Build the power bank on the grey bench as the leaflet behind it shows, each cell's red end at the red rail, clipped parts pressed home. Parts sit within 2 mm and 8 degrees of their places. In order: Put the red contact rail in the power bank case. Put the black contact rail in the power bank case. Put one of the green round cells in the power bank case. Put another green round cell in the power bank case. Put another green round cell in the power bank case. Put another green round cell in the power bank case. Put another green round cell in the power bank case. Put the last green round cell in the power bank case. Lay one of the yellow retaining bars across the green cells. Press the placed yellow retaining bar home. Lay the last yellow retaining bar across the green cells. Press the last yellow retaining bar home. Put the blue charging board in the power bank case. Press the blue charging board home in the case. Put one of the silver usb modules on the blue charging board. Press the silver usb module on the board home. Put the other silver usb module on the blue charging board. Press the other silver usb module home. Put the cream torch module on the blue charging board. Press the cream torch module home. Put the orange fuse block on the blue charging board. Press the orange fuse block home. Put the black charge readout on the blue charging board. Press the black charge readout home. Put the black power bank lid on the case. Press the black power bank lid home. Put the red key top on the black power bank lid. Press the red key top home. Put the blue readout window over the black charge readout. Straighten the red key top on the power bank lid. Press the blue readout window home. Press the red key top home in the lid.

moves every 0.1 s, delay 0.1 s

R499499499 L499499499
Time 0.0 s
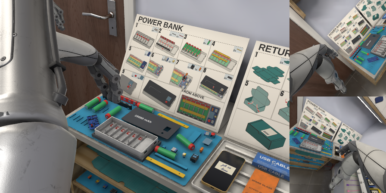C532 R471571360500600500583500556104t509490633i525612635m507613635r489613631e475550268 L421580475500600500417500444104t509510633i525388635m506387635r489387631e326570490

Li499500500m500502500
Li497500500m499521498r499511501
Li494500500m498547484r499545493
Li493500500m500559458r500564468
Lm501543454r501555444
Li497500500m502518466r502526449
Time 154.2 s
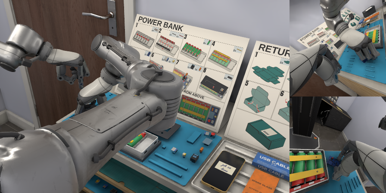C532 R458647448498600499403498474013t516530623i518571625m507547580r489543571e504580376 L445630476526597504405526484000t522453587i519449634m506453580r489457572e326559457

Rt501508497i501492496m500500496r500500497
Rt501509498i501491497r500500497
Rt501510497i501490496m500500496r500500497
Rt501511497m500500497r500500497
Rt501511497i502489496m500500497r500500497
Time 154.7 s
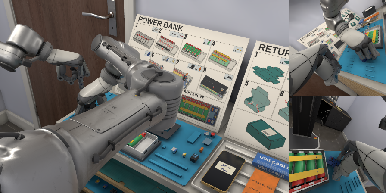C532 R458647448498600499403498474013t516530623i518571624m507547576r489544568e504580376 L445630476526597504405526484000t522453587i519449634m506453580r489457572e326559457

Rt501511497m500500497r500501497
hold
Rt501511497m500500497r500501497
hold
R500498498t501511497m500501497r500501497
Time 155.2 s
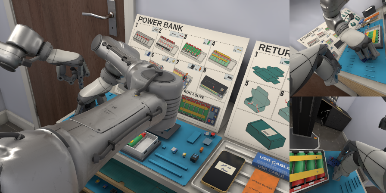C532 R458647448498600499403498474013t516530623i518571624m507547572r489545563e504580376 L445630476526597504405526484000t522453587i519449634m506453580r489457572e326559457

R500496498
R500493498t501511497m500501498r500501499
R501486498t501511497m500501499r500501499
R504479496501502500500t501511497
R514476489501509500500t501511496
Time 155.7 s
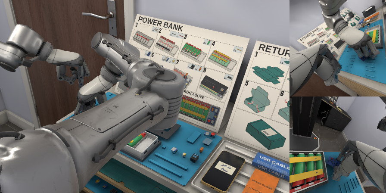C532 R458644448498600499403498474014t516530623i518571624m507548568r489546560e505578376 L445630476526597504405526484000t522453587i519449634m506453580r489457572e326559457

R525477480500516501500t501511496i502489495e540486472
R536482471500522501500t501511496
R543489466500527501500t501511497
R546495463499529501500e549492441
R546499463499529501500e542492439
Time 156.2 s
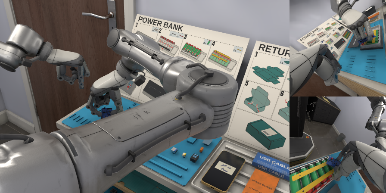C532 R471634439498600501400498500014t516530622i518571624m507549568r489546560e528571357 L445630476526597504405526484000t522453587i519449634m506453580r489457572e326559457

R543503465500528501500e534492441
R539505468500526501500e525493449
R533507474500521501500
R525509479500516500500
R516510486500510500500
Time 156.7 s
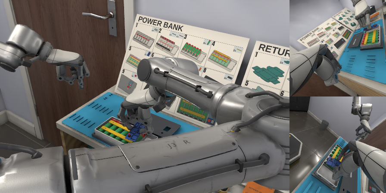C532 R495636420498600502415497553014t516530623i518571624m507549568r489546560e545567328 L445630476526597504405526484000t522453587i519449634m506453580r489457572e325559457

R508510493500505500500
R503507497
hold
hold
hold
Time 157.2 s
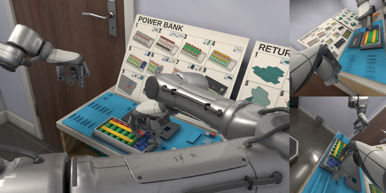C532 R500640417498600502421497561014t516530623i518571624m507549568r489546560e547568322 L445630476526597504405526484000t522453587i519449634m506453580r489457572e326559457

hold
hold
R499499499
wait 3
R500500500497501501500
R500500501494502502500
R500500502493502503500
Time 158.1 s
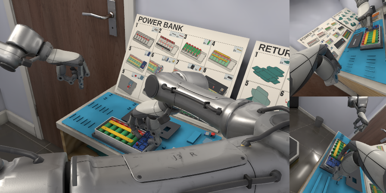C532 R500640417497600499421498562014t516530623i518571624m507549568r489546560e547568322 L445630476526597504405526484000t522453587i519449634m506453580r489457572e326559457

R500500501494501503500
R500501500496501502500
R499502499
R500502499
R500502498
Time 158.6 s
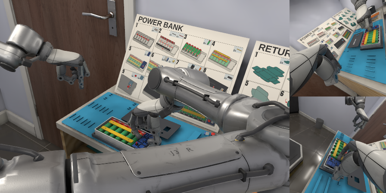C532 R499641418493599491423500563014t516530623i518571624m507549568r489546560e546569326 L445630476526597504405526484000t522453587i519449634m506453580r489457572e326559457

hold
hold
R500499499
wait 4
R501499499
hold
hold
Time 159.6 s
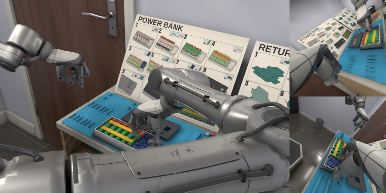C532 R500641418493599491423500563014t516530623i518571624m507549568r489546560e546569326 L445630476526597504405526484000t522453587i519449634m506453580r489457572e326559457

hold
hold
R499499498
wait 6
Rt501506499i501494498
Rt500501500i500499500
Rt500499500i500501500
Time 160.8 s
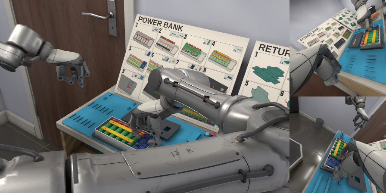C532 R500641417493599491423500563014t516530623i519571624m507549568r489546560e546569326 L445630476526597504405526484000t522453587i519449634m506453580r489457572e326559457

hold
Rt500498500i500502500
Ri500503500m500499505r500498505
Ri499502500m500499506
Rm500499506r500498505
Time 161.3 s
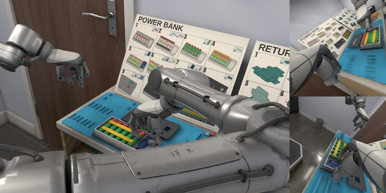C532 R500641417493599491423500563016t516528623i518573624m507548570r489545562e546569326 L445630476526597504405526484000t522453587i519449634m506453580r489457572e326559457

Rt500499500 L503499495
L508498489500500499500
Rr500500501 L516498481501500497500
R500498498 L523498473501500496500
R500496499 L528497466501500496500
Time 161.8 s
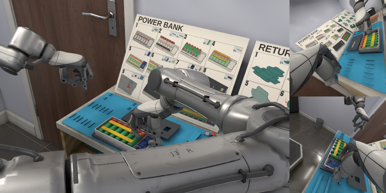C532 R500641417493599491423500563017t516528623i517574624m507547575r489544566e546569326 L449629472527596504405528484000t522453587i519449634m506453580r489457572e327563458

R500493499m500500501r500500501 L533497461501500495500
R501492498500502500500m500500503r500500503e500494501 L535498459501500494500
R503492498500507500500m500500504r500499504e502492495 L535498458501500494500
R506493498501513500500m500500504e503492491 L535498458501500495500
R509494497501519500500r500500502e505491484 L535499458501500495500
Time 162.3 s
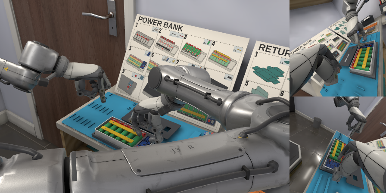C532 R500638417493599491426500567017t516527623i517574624m507547577r489544569e546566325 L466628453536593506408536485000t522453587i519449634m506453580r489457572e338582459

R511495496501524501500i500500499 L535500459501500494500
R513496495501528501500r500500501 L535502459501500494500e541536493
R513496495501530501500 L534504459501500495500
R513497495502530501500 L533506460501500495500
R513498496502531501500 L529510465501500495500
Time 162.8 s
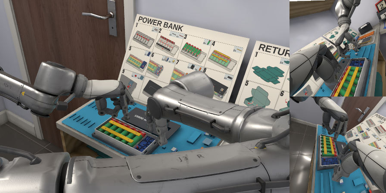C532 R507636416489599497468499595017t516527623i517574623m507547580r489543571e549562314 L488630429545589507412545485000t522453587i519449634m506453580r489457572e360601457

R513499496502532500500 L523514473501500496500
R513500496502532500500 L515516482501500497500
R513500497501532500500 L506515491e506515490
R512501497501530499500 L501511496
R511502497501528499500
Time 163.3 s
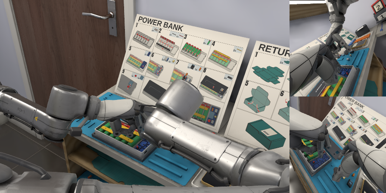C532 R515635414489599507526496596017t516527623i517574623m507547580r489543571e550575305 L497637418549587509414550486000t522453587i519449634m506453580r489457572e372616448

R510504498501525499500 L499500500
R508505498501520499500
R505507498500515499500
R503509498500509499500
R501508499500505499500
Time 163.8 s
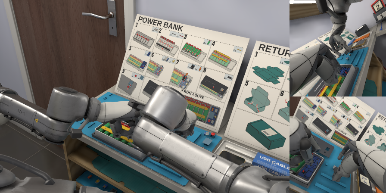C532 R520638414492599512560495580017t516527623i517574623m507547580r489543571e548584306 L498638418549587509414550486000t522453587i519449634m506453580r489457572e372617448

hold
hold
hold
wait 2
L498499501
hold
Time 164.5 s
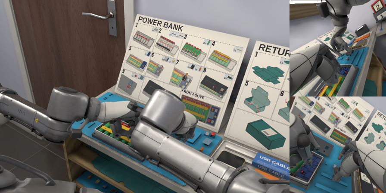C532 R520640413493599512562494578017t516527623i517574623m507547580r489543571e547586307 L498638418549587509414550486000t522453587i519449634m506453580r489457572e372617448

hold
hold
L500495500499500502500
L500491500499500506500
L501492501499500509500
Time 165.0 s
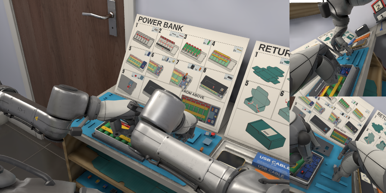C532 R520640414493599512562494578017t516527623i517574623m507547580r489543571e547586307 L497637419547588508413548486000t522453587i519449634m506453580r489457572e372616449

L502497501498500511500
L501502500498500509500
L500505500499500506500
hold
hold
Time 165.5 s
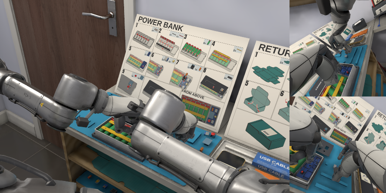C532 R520640414493599512562494578017t516527623i517574623m507547580r489543571e547586307 L498638419534594505407534485000t522453587i519449634m506453580r489457572e378606453

hold
L499504499
L499507499
L499507499
L499506500
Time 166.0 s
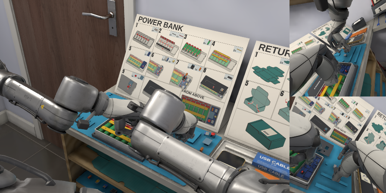C532 R520640413493599512562494578017t516527623i517574623m507547580r489543571e547586307 L498640419534594505407534485000t522453587i519449634m506453580r489457572e378607453

L499504500
L499503500
L499502499
L499502499
L499501499
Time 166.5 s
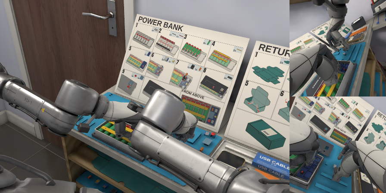C532 R520640413493599512562494578017t516527623i517574623m507547580r489543571e547586307 L498642419534594505407534485000t522453587i519449634m506453580r489457572e378609452

L498501498
L498501497
L498500497
L498500497
L498500497
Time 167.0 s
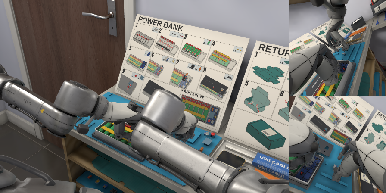C532 R520640414493599512562494578017t516527623i517574623m507547580r489543571e547586307 L497642418534594505407534485000t522453587i519449634m506453580r489457572e378609452

Li500499500
hold
L499497499i500498501e502495502
L499494499
L499489500
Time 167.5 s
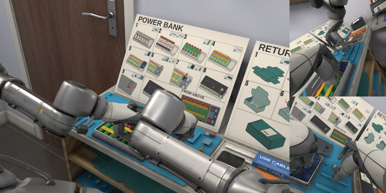C532 R520640414493599512562494578017t516527623i517574623m507547580r489543571e547586307 L497642418534594505407534485000t522453587i519450634m506453580r489457572e378609452

L499487500i500499500
L499490500
hold
Li499498501
Li499498501
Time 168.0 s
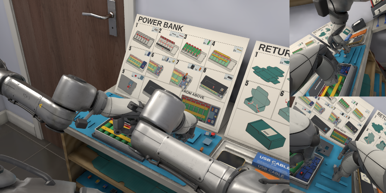C532 R520640413493599512562494578017t516527623i517574623m507547580r489543571e547586307 L497638418534594505407534485000t522453587i519451634m506453580r489457572e378606453

hold
L499495500501500497500
L498492500501500494500
L498495500502500491500
L498500501502500489500
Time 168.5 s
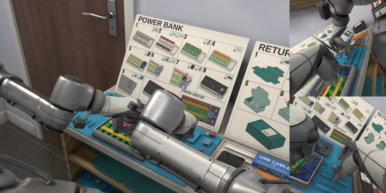C532 R520640413493599512562494578017t516527623i517574623m507547580r489543571e547586307 L497636418539592507409540485000t522453587i519450634m506453580r489457572e377607453

L498505500501500491500
L499507500501500494500
L499505500
L499502500
hold
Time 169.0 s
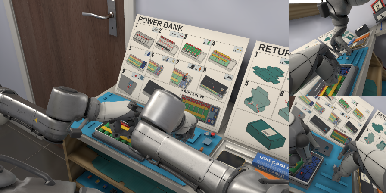C532 R520640413493599512562494578017t516527623i517574623m507547580r489543571e547586307 L497638418549587508414550486000t522453587i519450634m506453580r489457572e371617448

hold
L499503499
L499507499
L499508499
L499506499
L500503500e500501500
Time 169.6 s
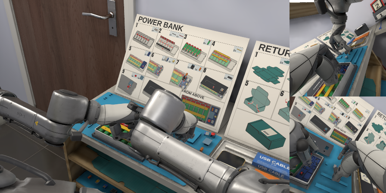C532 R520640414493599512562494578017t516527623i517574623m507547580r489543571e547586307 L497641418549587508414550486000t522453587i519450634m506453580r489457572e371619447

L500502500e500500501
L499502500e499501500
L498503499e499502499
L498504499e498503498
L498506499i500499500e498503498
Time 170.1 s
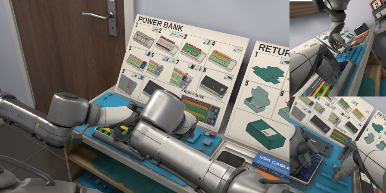C532 R520640414493599512562494578017t516527623i517574623m507547580r489543571e547586307 L497643418549587509414550486000t522453587i519449634m506453580r489457572e370619446

L498508500i500499500
L498511500
L498511500i500498501
R500500500 L499511500
L500508500i500501500
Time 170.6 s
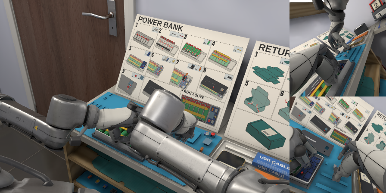C532 R520640413494599512562494578017t516527623i517574623m507547580r489543571e547586307 L496643418550586509415551486000t523452586i518446635m506453580r489457572e369620446

L502504501i500503499
L503498501i501505498
L503493500
L501489500i501504499
L499487499i500503499
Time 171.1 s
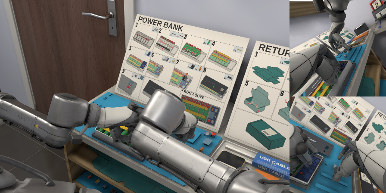C532 R520641414493599512562495578017t516527623i517574623m507547580r489543571e547586307 L497642418549587508414550486000t522452587i519449634m506453580r489457572e370619446

Li500501500
L499497499i499498501
hold
hold
R499497499t501504499i500497500 L500497504499504501500
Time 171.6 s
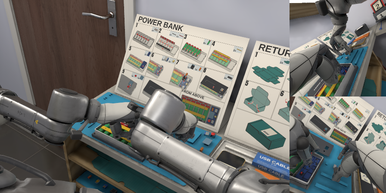C532 R520640413493599512562494578017t516527623i517574623m507547580r489543571e547586307 L497639418549587508414550486000t522453587i519449634m506453580r489457572e371618447

R498496499t501506500i500496501 L502494509499508504500
R498498500i501496501 L504491515500513506500
R499502500t501505500i501495500 L506488519500517508500e510434530
Rt500502499i500498499 L507486523500520510500e518414530
Rt500505499i500495498m500500499r500500499 L508485524501521511500
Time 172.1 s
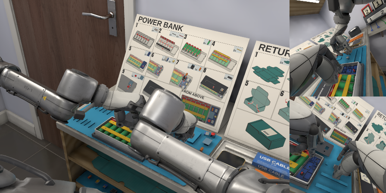C532 R520640413493599512562494578008t517534622i518569624m507547580r489543571e547586307 L500636425541591498409541505000t522453587i519449634m506453580r489457572e373600457

R499499499t500501500i500498500m500500501r500501500 L507485522501519510500
Rt500503499i500497499m499500500 L505487519501515508500
Rt500499501i500500501m500500501r500500501 L503489514501511506500
L502492510501507504500
Rt500499501i500500501 L500495506
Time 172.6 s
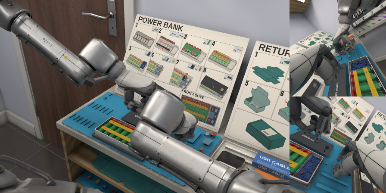C532 R520640413493599512562494578004t517536622i518566623m507547580r489544571e547586307 L502631434526596491410528532000t522453587i519449634m506453580r489457572e387554462

L499498502
hold
hold
hold
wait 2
L498500498
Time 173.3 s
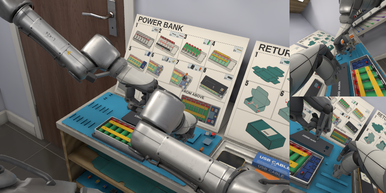C532 R520640413493599512562494578005t517536623i518566624m507547580r489543572e547586307 L503630435525596491410526534000t522453587i519449634m506453580r489457572e391547460

hold
L499499499
hold
hold
R499504499499500500500
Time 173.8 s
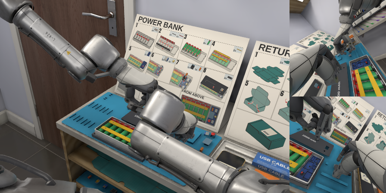C532 R520640413493599512562494578005t517536623i518566624m507547580r489543572e547586307 L503630435525596491410526534000t522453587i519449634m506453580r489457572e391547460

R499508500e499502504
R499508500e499503502
R499506500e499504501
R499506499e499504501
R499504499
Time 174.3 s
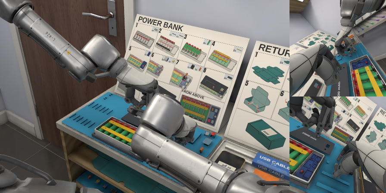C532 R520644414493599511562495578005t517536623i518566624m507547580r489543572e547587307 L503630435525596491410526534000t522453587i519449634m506453580r489457572e391547460

R499502499
hold
hold
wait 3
R498499500
hold
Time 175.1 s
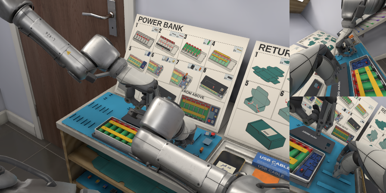C532 R520645413493599511562495578005t517536623i518566624m507547580r489543572e547588307 L503630435525596491410526534000t522453587i519449634m506453580r489457572e391547460

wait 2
Rt500504500i500496500
Rt501505500i501495500
Rt501506500i501494500
Rt501506500i501494500
Rt500503498i500497498r500500499
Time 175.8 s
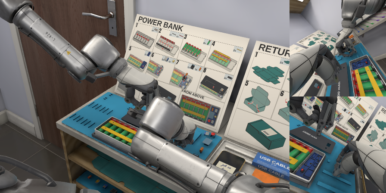C532 R520645413493599511562495578000t518539623i519563624m507547580r489543572e547588307 L503630435525596491410526534000t522453587i519449634m506453580r489457572e391547460

Rt501506497i501495496m500500497r500500497
Rt501506497
Rt501507498i501493497m500500496r500500497
Rt501507498m500500497r500500497
Rt501507498m500500497r500500497
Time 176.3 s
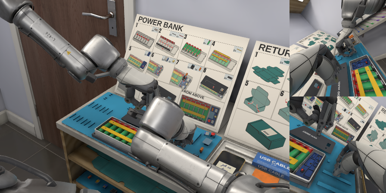C532 R520645413493599511562495578000t518539623i519563624m507547577r489544569e547588307 L503630435525596491410526534000t522453587i519449634m506453580r489457572e391547460

Rm500500497r500500497
hold
Rm500500497r500501497 L498500500
R499498500 L493499503
Rm500500497 L488499507
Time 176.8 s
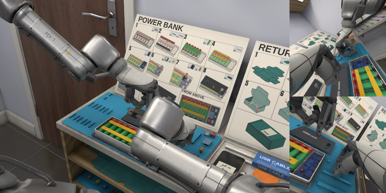C532 R520645413493599511562495578000t518539623i519563624m507547572r489544564e547588307 L502630435525596491410526534000t522453587i519449634m506453580r489457572e391547460

R499496500m500501498r500501499 L482499512
R499493499 L477499515
R498488500501500500500 L476499515
R495483501502500499500 L479499513
R487480505504500498500 L484500510
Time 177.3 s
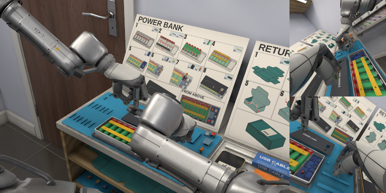C532 R519642414493599512562494578000t518539623i519562624m507548570r489545562e547587307 L492630442525596491410527534000t522453587i519449634m506453580r489457572e383543461

R478480508506500497500 L490500506
R471487511508500497500 L494500503
R468495512509499496500e491518520
R474507510507499497500e490520516
R482514507505500498500e491520510
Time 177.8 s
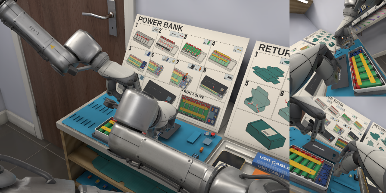C532 R507635419499597525560481577000t518539623i519562624m507548570r489545562e545591314 L488630445525596491410526534000t522453587i519449634m506453580r489457572e380541461

R491515503503500499500
R497512500
R499506499
hold
hold
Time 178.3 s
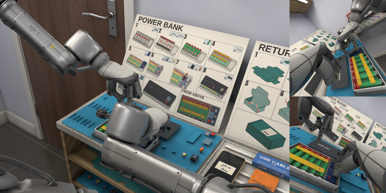C532 R504641421500596528560478577000t518539623i519562624m507548570r489545562e542598316 L488630445525596491410526534000t522453587i519449634m506453580r489457572e380541461

R500500499501500502500
R501500499503500504500
R501500498503500504500
R500500498503500504500
R499502499
R499503500501500501500
